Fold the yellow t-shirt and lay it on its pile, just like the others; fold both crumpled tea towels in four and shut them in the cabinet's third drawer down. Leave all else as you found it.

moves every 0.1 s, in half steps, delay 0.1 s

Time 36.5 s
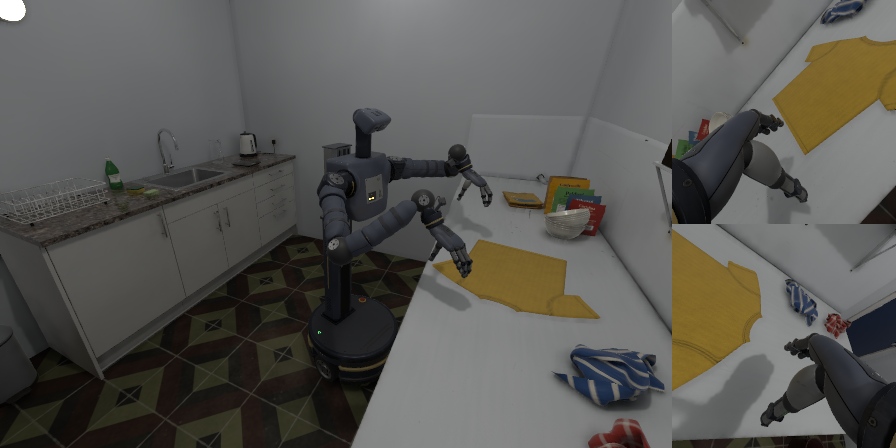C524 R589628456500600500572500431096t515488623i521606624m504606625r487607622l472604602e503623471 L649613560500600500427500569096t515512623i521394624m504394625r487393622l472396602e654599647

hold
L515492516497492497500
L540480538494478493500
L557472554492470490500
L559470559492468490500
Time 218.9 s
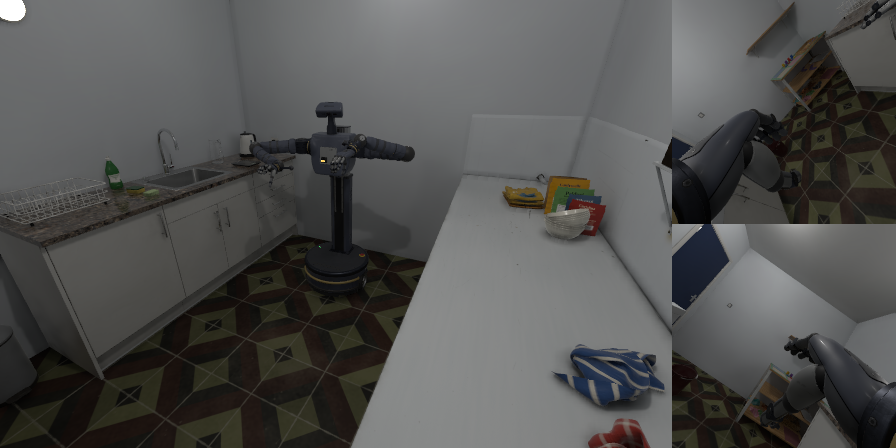C524 R405620679486557419490418444096t515488623i521606624m504607625r487606621l473601604e359595789 L512603659480594474568533566060t515491624i521416625m504415625r488415622l472413610e612589710

B500500586
B500500585
B500500584
B500500583
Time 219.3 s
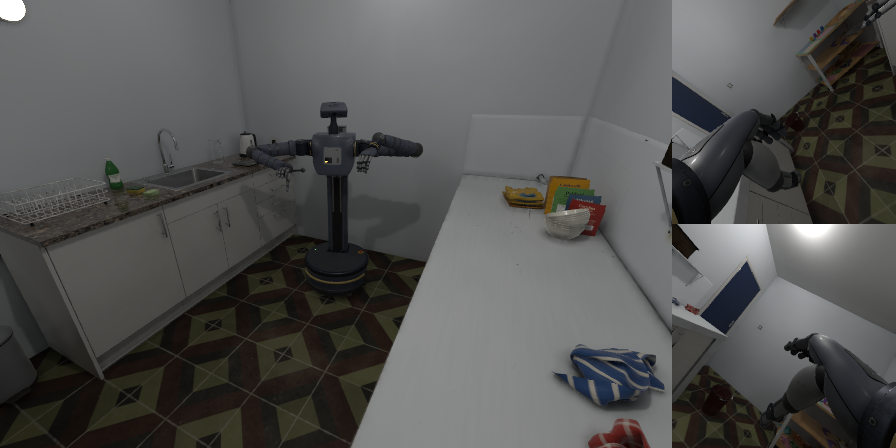C524 R438620659508557418505418443096t515488623i521606624m504607625r487606621l473601604e365595753 L546603667487594470549533581060t515491624i521416625m504415625r488415622l472413610e630589741

B500500581
B500500578
B500500576
L498500499 B500500574
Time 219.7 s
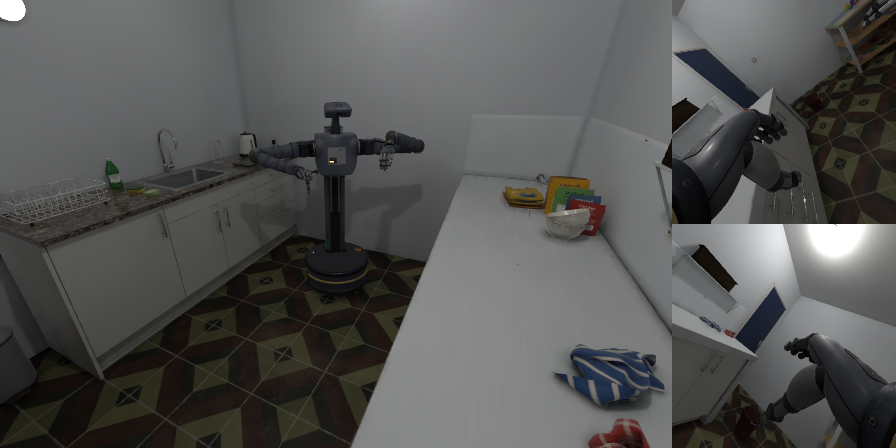C524 R468620649524557422517418445096t515488623i521606624m504607625r487606621l473601604e375595729 L572603679493594468531533589060t515491624i521416625m504415625r488415622l472413610e638589766

B500500572
B500500569
B500500566
B500500563
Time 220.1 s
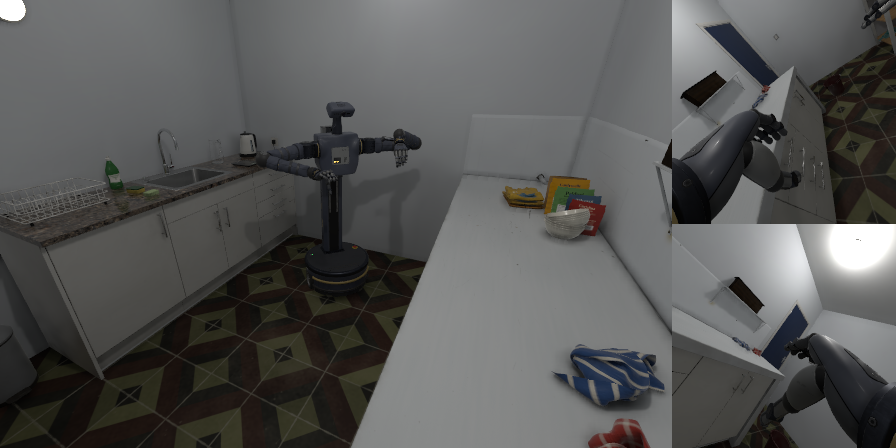C524 R503620646542557430529418451096t515488623i521606624m504607625r487606621l473601604e397595699 L597603699501594467508533594060t515491624i521416625m504415625r488415622l472413610e641589803

B500500559
B500500556
B500500553
R497500501 B500500549
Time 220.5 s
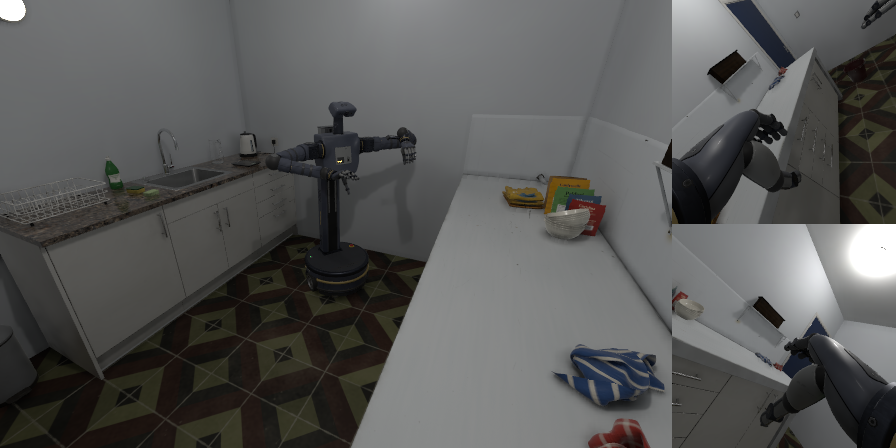C524 R529620649554557438537418457096t515488623i521606624m504607625r487606621l473601604e415595682 L612603718507594468492533594060t515491624i521416625m504415625r488415622l472413610e637589827

B500500545
L498500499 B500500542
B500500538
B500500534
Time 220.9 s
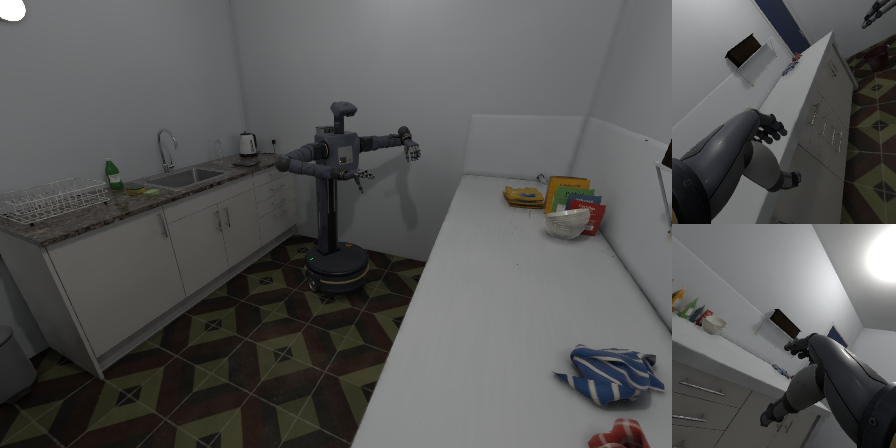C524 R547620654561557445543418462096t515488623i521606624m504607625r487606621l473601604e430595673 L621603733511594469480533592060t515491624i521416625m504415625r488415622l472413610e632589844

B500500529
L498498499 B500500525
R498500499 B500500521
B500500517
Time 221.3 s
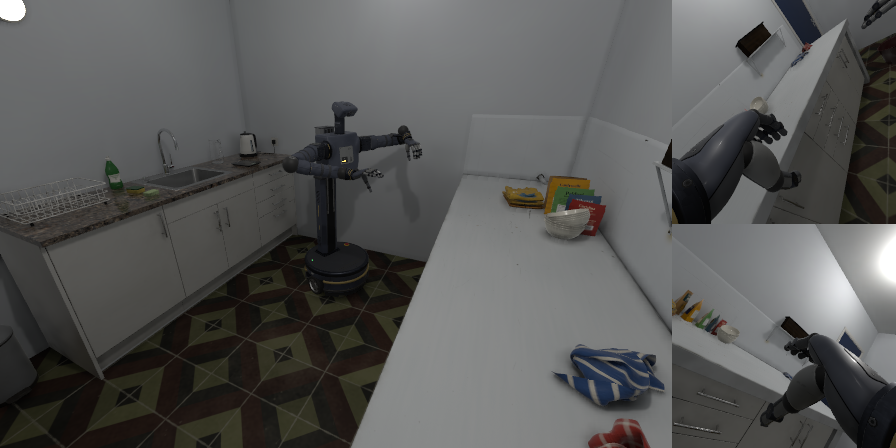C524 R558620658565557450545418465096t515488623i521606624m504607625r487606621l473601604e439595667 L625603742513594470473533591060t515491624i521416625m504415625r488415622l472413610e628589854

R498500499 L499500497 B500500512
R498498499 B500500508
L500500500
hold
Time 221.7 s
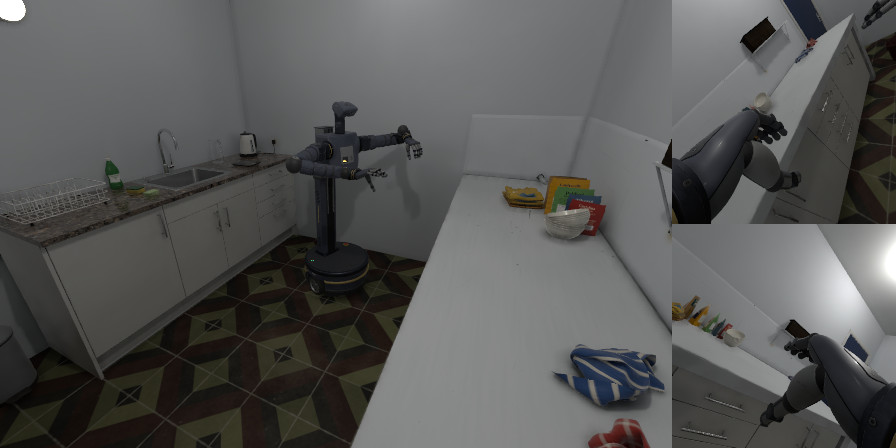C524 R561620659567557452546418466096t515488623i521606624m504607625r487606621l473601604e443595666 L627603745514594470471533590060t515491624i521416625m504415625r488415622l472413610e626589858

hold
hold
B506500500
B517500500
B531500500
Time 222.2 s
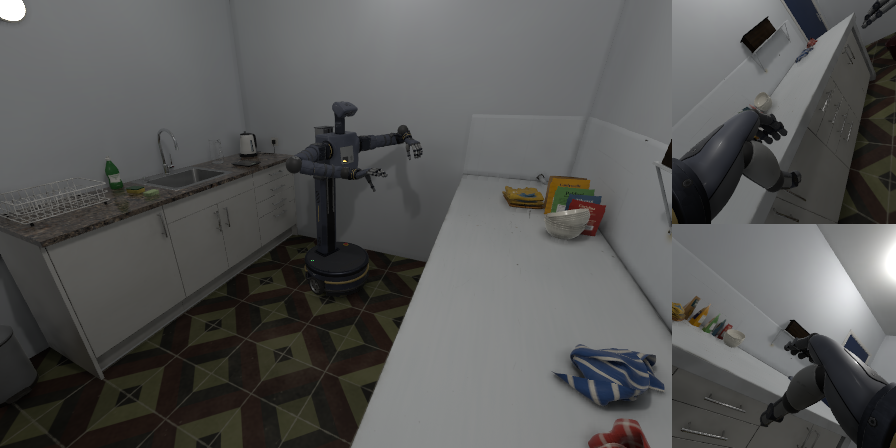C524 R561619659567557452546418467096t515488623i521606624m504607625r487606621l473601604e443595665 L627603745514594470471533590060t515491624i521416625m504415625r488415622l472413610e627589857

B543500500
B553500500
B559500500
B562500500
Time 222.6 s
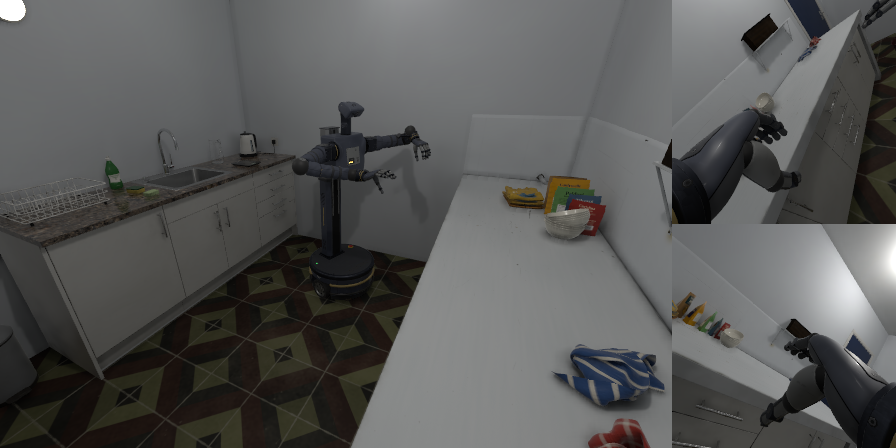C524 R576620644567557452546418467096t515488623i521606624m504607625r487606621l473601604e460595648 L642603730514594470471533590060t515491624i521416625m504415625r488415622l472413610e643589840

B561500500
B556500500
B547500500
B536500500
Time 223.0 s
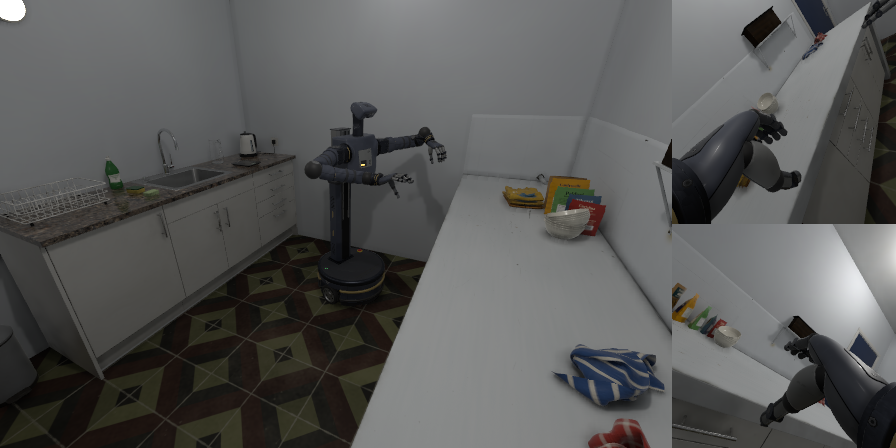C524 R594620625566557452547418466096t515488623i521606624m504607625r487606621l473601604e476595631 L660603711514595471471532590060t515491624i521416625m504415625r488415622l472413610e660589823

B524500500
hold
hold
hold
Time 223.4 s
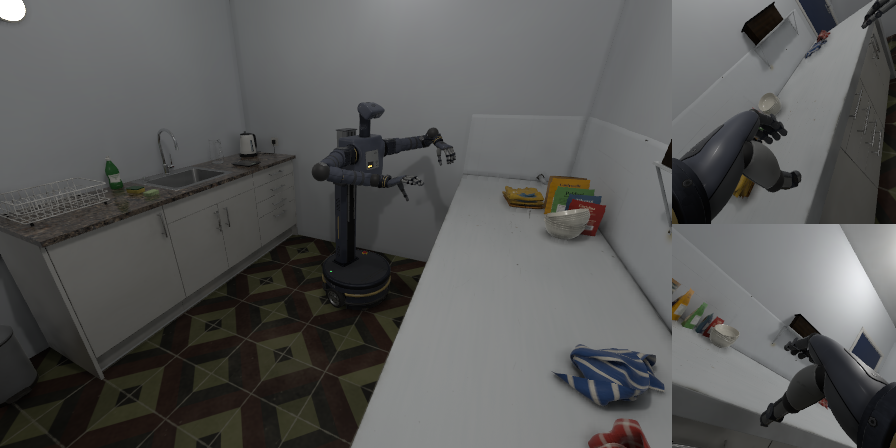C524 R600620619566558452547418466096t515488623i521606624m504607625r487606621l473601604e481595626 L666603705514595471471532590060t515491624i521416625m504415625r488415622l472413610e665589818

hold
hold
hold
hold
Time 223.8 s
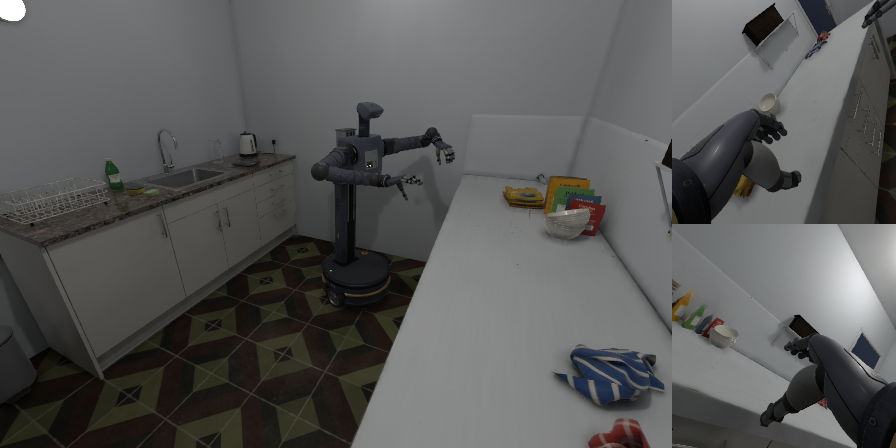C524 R599620620567557452546418466096t515488623i521606624m504607625r487606621l473601604e480595627 L665603706514594470471533590060t515491624i521416625m504415625r488415622l472413610e664589818

hold
R513528495497498497500 L493492506502502501500
R530560487496494494500 L488486508505506502500
R537576481496492494500 L486482507507508503500
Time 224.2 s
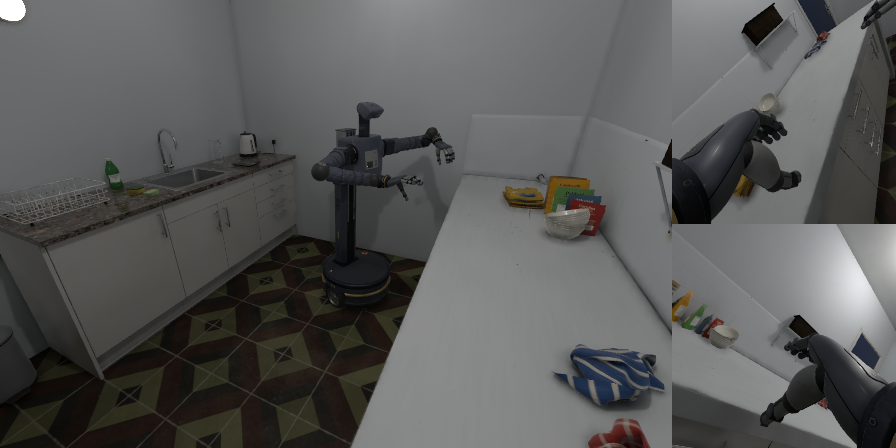C524 R600622620567556452546417467096t515488623i521606624m504607625r487606621l473601604e482596626 L664602707514595471471532590060t515491624i521416625m504415625r488415622l472413610e664589818

R534574482497492492500e541534492 L484482506507508503500
R533572486497492492500 L483482508507508503500
R534570487494492493500 L484480510505508504500
R535572485494494493500 L485480509505506504500
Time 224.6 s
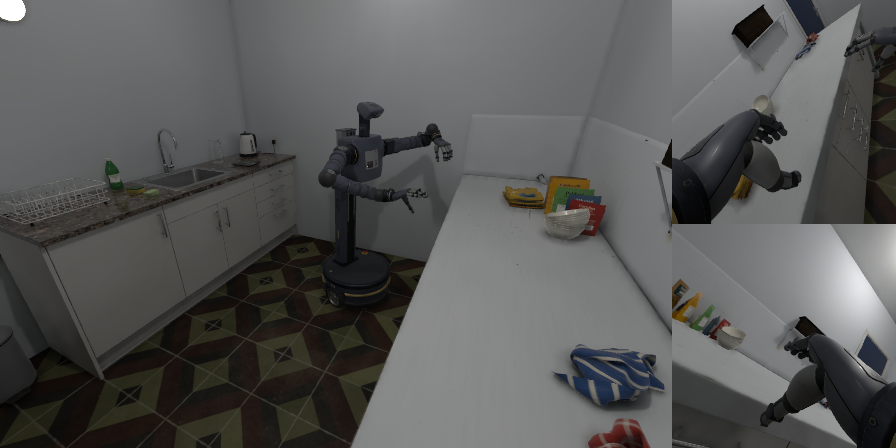C524 R609639616574550455543414473096t515488623i521606624m504607625r487606621l473601604e493606624 L660598709509596475476526594060t515491624i521416625m504415625r488415622l472413610e665587817

R533572484496494494500e548540500 L485482509507506503500
R533572484497494492500e552538501 L483484508507508503500
R533570484495492491500e552540506 L483482508507508503500
R535570485494492493500e552544510 L485480509506508505500
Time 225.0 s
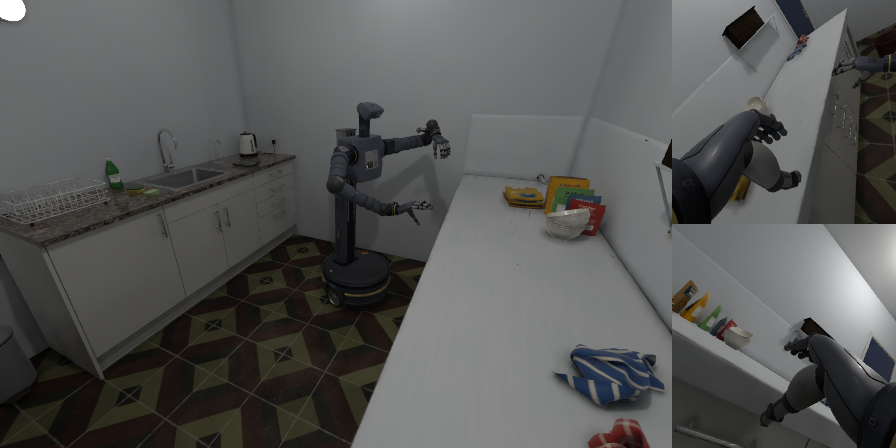C524 R617655612579544457539410478096t515488623i521606624m504607625r487606621l473601604e504615625 L657595711506598479481521596060t515491624i521416625m504415625r488415622l472413610e666586815

R533566486496494494500e549542513 L485482509505508504500
R519542493e533526508 L491492505504504502500
R505514498e512508503 L497496501
hold
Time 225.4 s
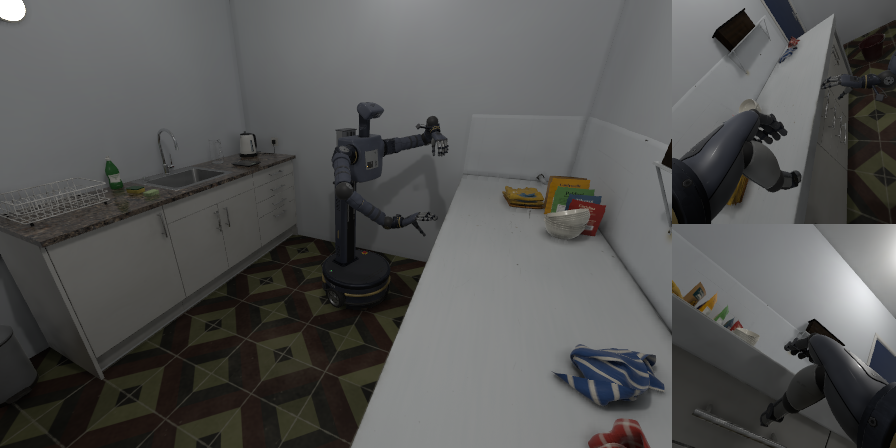C524 R622666610582541460536409482096t515488623i521606624m504607625r487606621l473601604e511621627 L654592712503598483484518597060t515491624i521416625m504415625r488415622l472413610e666584814

hold
hold
hold
L503502499
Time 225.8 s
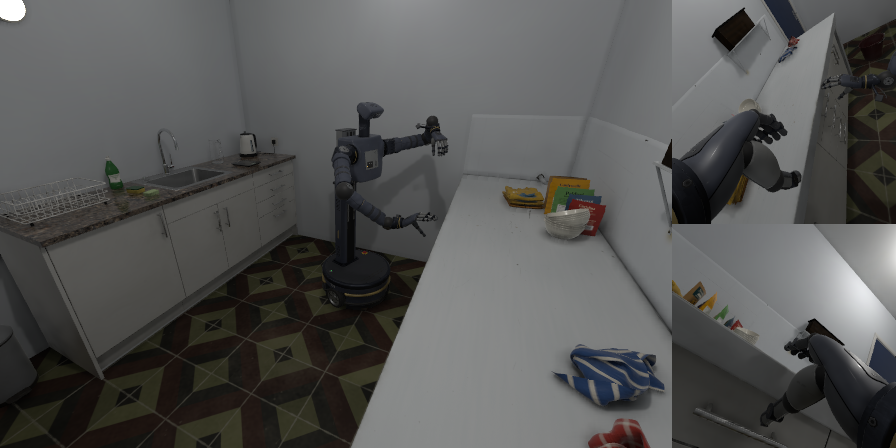C524 R622666610582541459536409482096t515488623i521606624m504607625r487606621l473601604e511621627 L654592712503598483484518597060t515491624i521416625m504415625r488415622l472413610e666584814

L503502499
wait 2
Ri500501500
Rt517508502i501507497m500503500r500501500
Rt547539497i502517492m500516497r499508498l498504498
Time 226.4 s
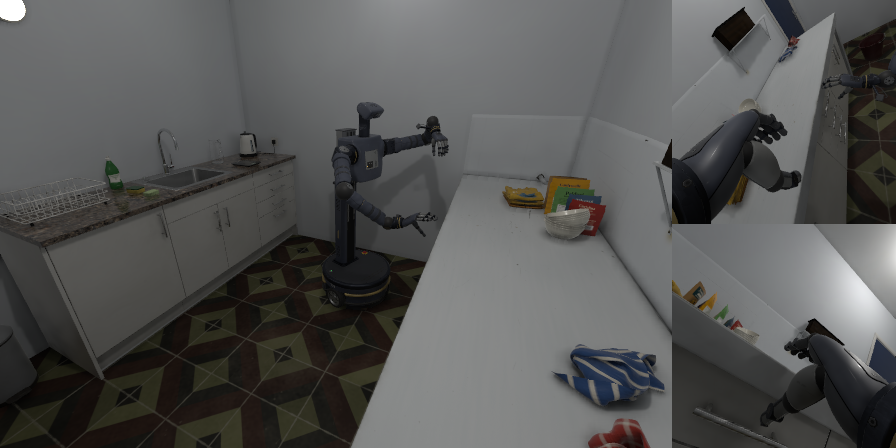C524 R622666610582541459536409482096t516488623i521607624m504607625r487606621l473601604e511621627 L655592712503598483484518597060t515491624i521416625m504415625r488415622l472413610e666585814

Rt559569480i504530480m500528491r498514495l495510494
Rt538589460i505531477m501537482r496529484l491516488
Rt497582454i504522480m501530481r496527482l490516486
Rt479553468m501516488r497521484l492514485
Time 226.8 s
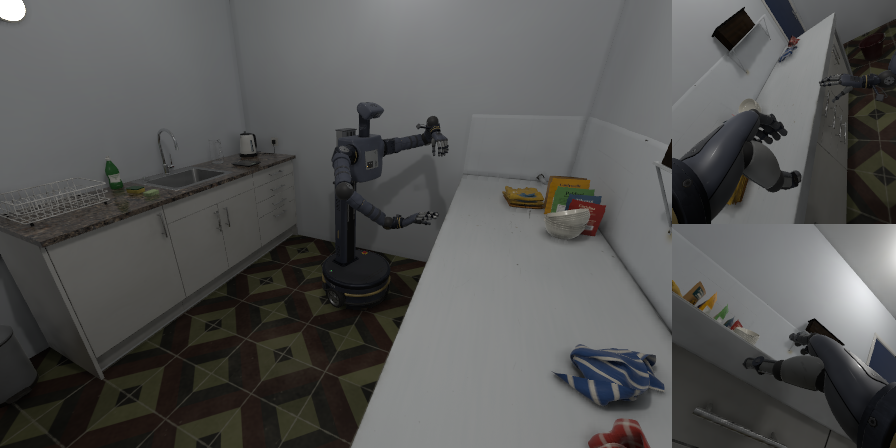C524 R622666610582541459536409482058t579566598i525635606m504642613r484629612l466612597e511621627 L655592712503598483484518597060t515491624i521416625m504415625r488415622l472413610e666585814

Rt485521487i500504496m500505494r499506494l496505494
Rt493505497i499494504m500498501r500499500l498503497
Rt500499501i498472513m500480512r501488509l499500500
Rt503497502i497451509m500458513r503468513l502484508
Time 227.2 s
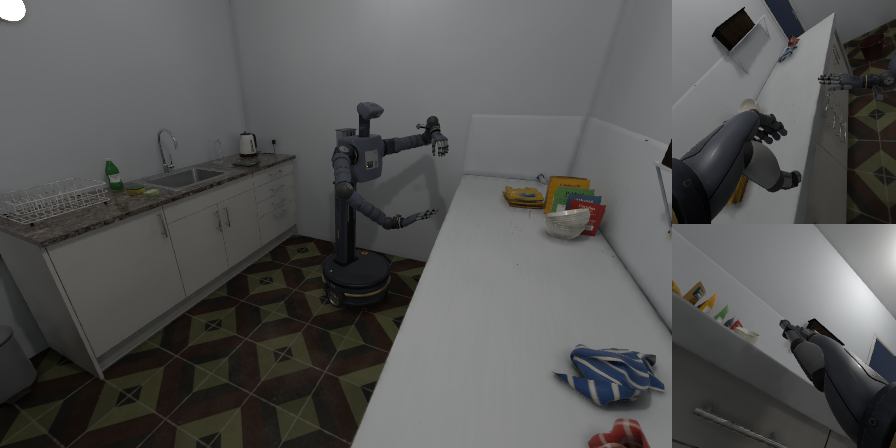C524 R622666610582541459536409482027t560601576i526636604m505649606r483639603l461619590e511621627 L655592712503598483484518597060t515491624i521416625m504415625r488415622l472413610e666585814

Rt505495503i498452497m500445505r503453506l506464509
Rt504496503i499469492m500460496r503452496l507455500
Rm500478495r501471493l504469494
Rt501499501i500496498m500491498
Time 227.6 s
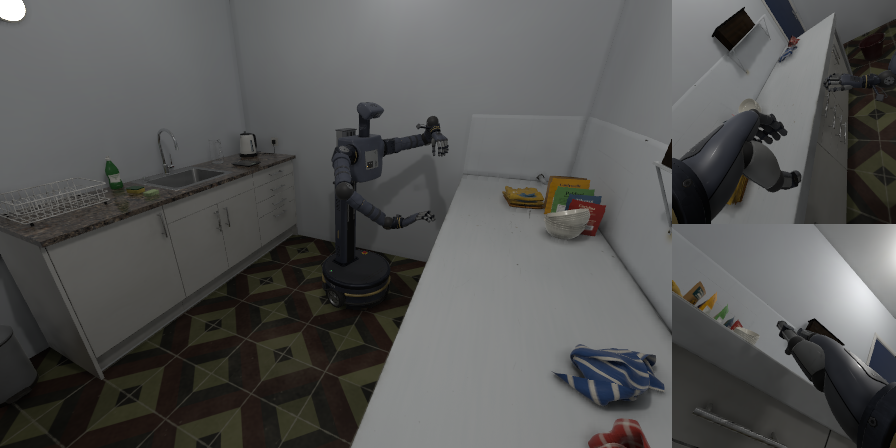C524 R622666610582541459536409482000t564596579i523583606m505592614r486586609l468578597e511621627 L655592712503598483484518597060t515491624i521416625m504415625r488415622l472413610e666585814

Rm500494498r500496498l500496498
Rl500497498 L500502500
R500502500 L500504500
R500508500e500510500 L500510500e499508502
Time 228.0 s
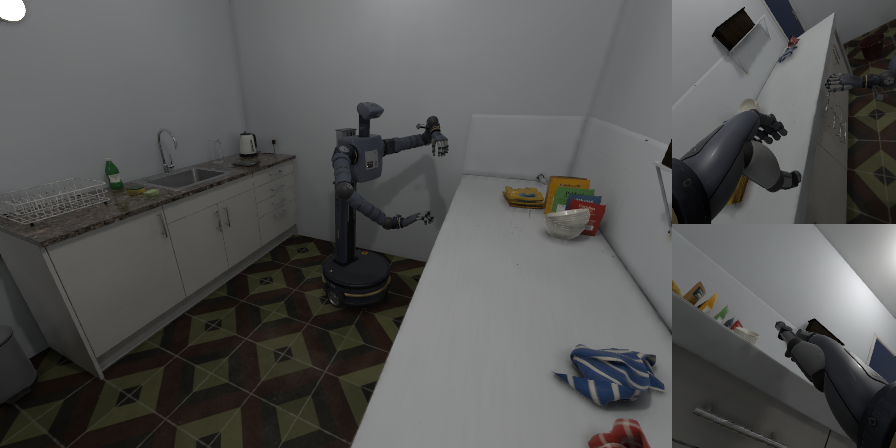C524 R622666610582541459536409482000t565596580i523580605m505585611r487579606l468569592e511621627 L655592712503598483484518597060t515491624i521416625m504415625r488415622l472413610e666585814

R500516500e500518500 L500516500e500516500
R500524500e500524500 L500522500e500524500
R500528500e500528500 L500526500e500528500
R500534500e500534500 L500534500e500536500
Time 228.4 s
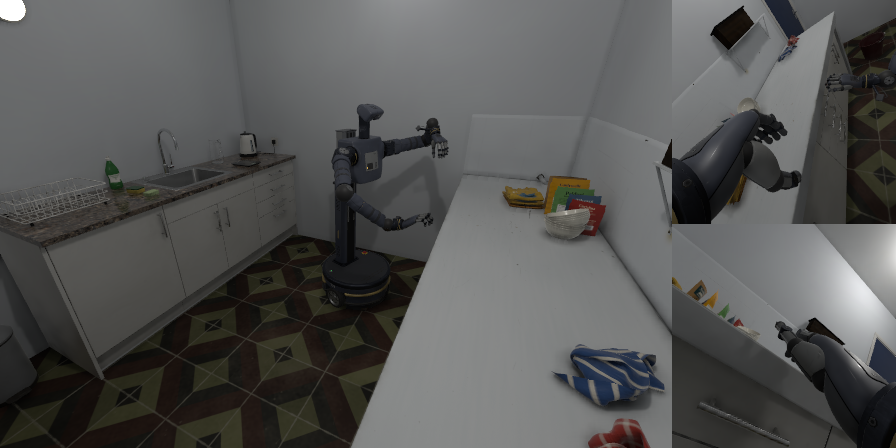C524 R622670610582541459536409482000t565596580i523580605m505584611r487579606l468568592e511626627 L655596712503598483484518597060t515491624i521416625m504415625r488415622l472413610e666589814

R500540500e500540500 L500540500e500540500
R500546500e502544501 L500546500e499544502
R500552500e504548502 L500552500e498544504
R500550500e501548503 L500550500e498546504
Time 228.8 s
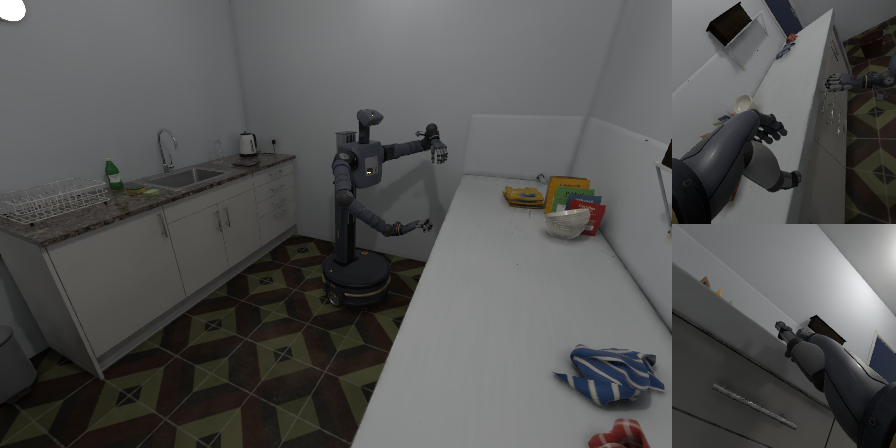C524 R622679610582541459536409482000t565596580i523580605m505584611r487579606l468568592e512636627 L655606712503598483484518597060t515491624i521416625m504415625r488415622l472413610e666599814

R500544500e500544500 L499544502e500544500
R500540500e500542500 L499542502e500542500
R500542500e500542500 L498542499e500540500
R498542499e500542500 L498540499e501542498
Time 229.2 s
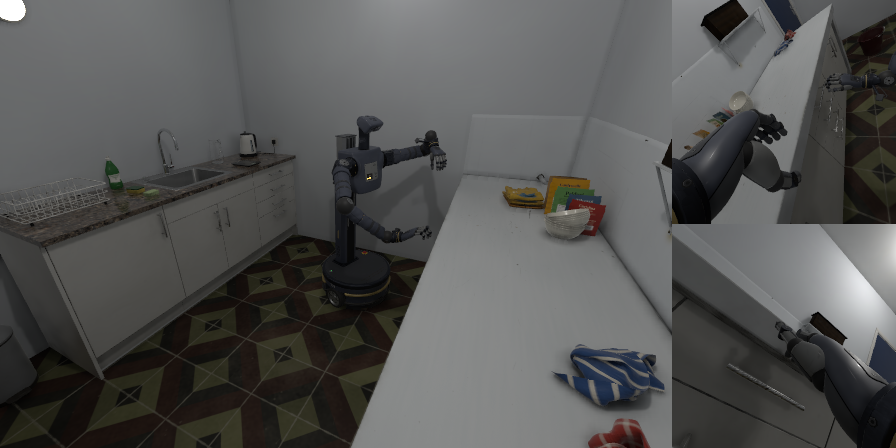C524 R622689610582541459536409482000t565596580i523580605m505584611r487579606l468568592e512645627 L655616712503598483484518597060t515491624i521416625m504415625r488415622l472413610e666608815

R500542500e500542500 L500540500e501542498
R500538500e498540499 L500540500e500540500
R499540502e500542500 L500542500e500542500
R500540500e500540500 L500540500e501542498
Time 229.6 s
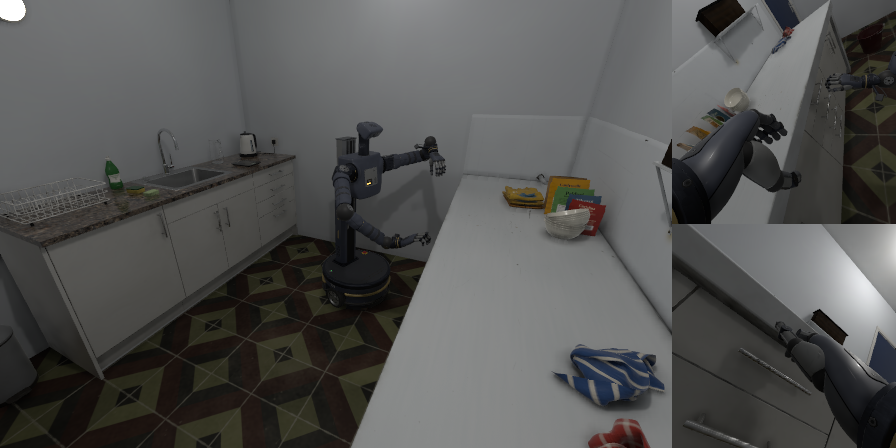C524 R622698610582541459536409482000t565596580i523580605m505584611r487579606l468568592e511654627 L655625712503598483484518597060t515491624i521416625m504415625r488415622l472413610e666617815

R500540500e500540500 L500538500e501540498
R500538500e498538499 L500538500e500538500
R500542500e500540500 L500542500e500540500
R500542500e500542500 L500542500e500542500
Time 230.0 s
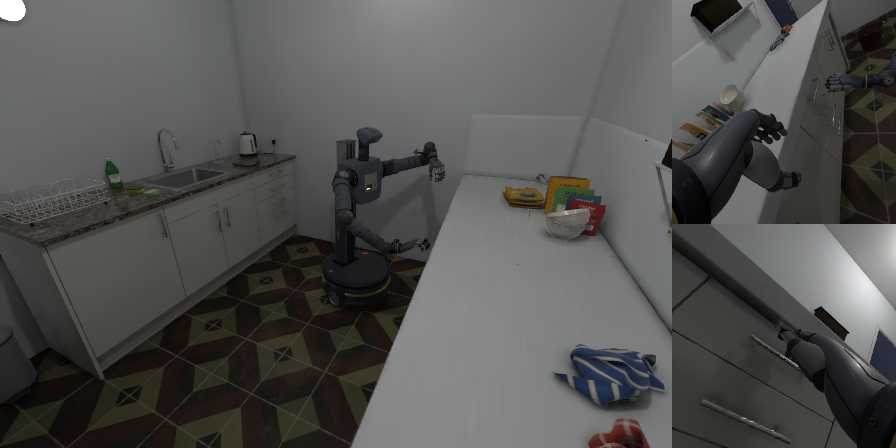C524 R622707610582541459536409482000t565596580i523580605m505584611r487579606l468568592e512663627 L655633712503598483484518597060t515491624i521416625m504415625r488415622l472413610e666626815

R500540500e498542499 L500540500e500542500
R500542500e498542499 L500542500e500544500
R498544499e500544500 L500546500e500546500
R500544500e500544500 L500544500e500544500
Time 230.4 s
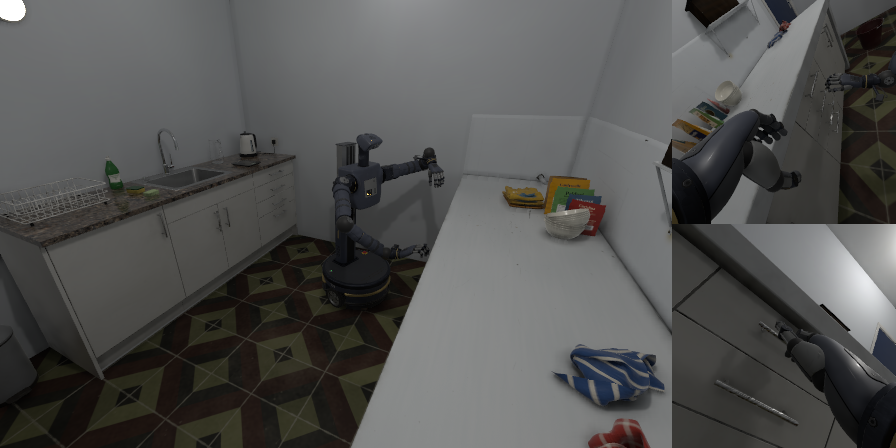C524 R622715610582541459536409482000t565596580i523580605m505584611r487579606l468568592e511670627 L655641712503598483484518597060t515491624i521416625m504415625r488415622l472413610e666633814

R500544500e500544500 L500544500e500544500
R500542500e500544500 L499542502e500544500
R500542500e500544500 L499542502e500542500
R500542500e500542500 L500540500e500542500
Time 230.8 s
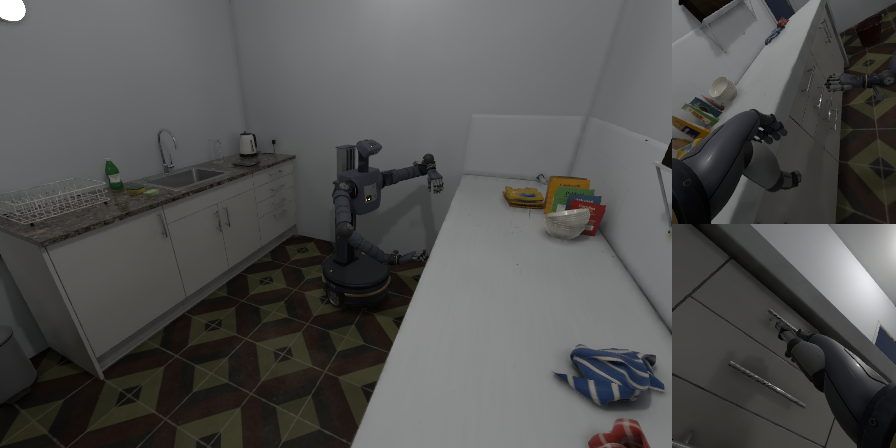C524 R622725610582541459536409482000t565596580i523580605m505584611r487579606l468568592e512680627 L655651712503598483484518597060t515491624i521416625m504415625r488415622l472413610e666642815

R500542500e500542500 L500542500e501542498
R500540500e500540500 L500542500e501542498
R499542502e500540500 L500542500e500540500
R499542502e500542500 L498542499e500540500
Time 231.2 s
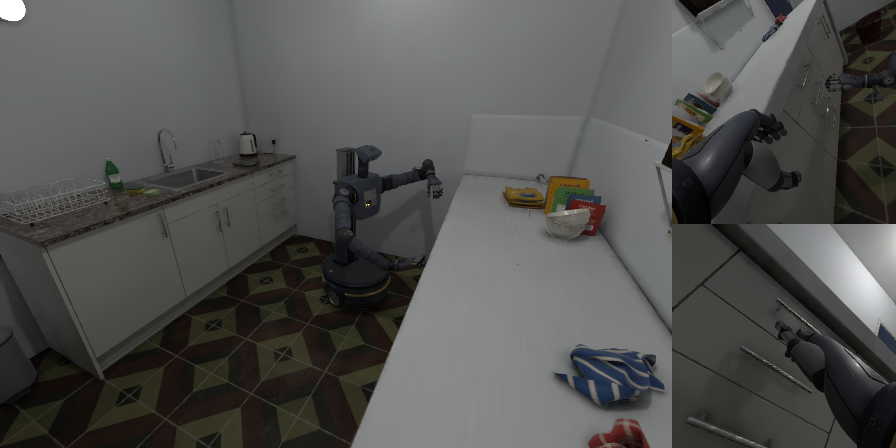C524 R622735610582541459536409482000t565596580i523580605m505584611r487579606l468568592e512691627 L655661712503598483484518597060t515491624i521416625m504415625r488415622l472413610e666654815

R500542500e500542500 L498542499e500542500
R500540500e500542500 L500540500e500542500
R500540500e498540499 L500540500e500540500
R500540500e498542499 L500540500e500542500
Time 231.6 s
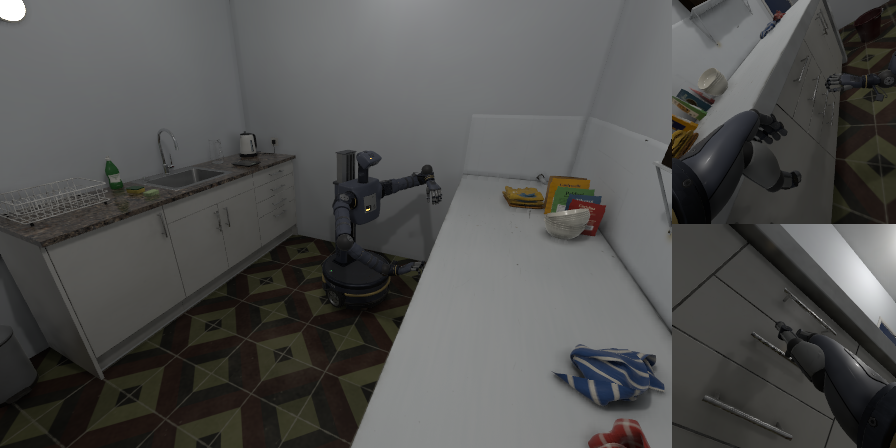C524 R622744610582541459536409482000t565596580i523580605m505584611r487579606l468568592e512700627 L655670712503598483484518597060t515491624i521416625m504415625r488415622l472413610e666663815

R498544499e500544500 L500544500e500544500
R500542500e500542500 L500542500e500544500
R500544500e500542500 L500542500e500544500
R500542500e500544500 L500542500e500544500
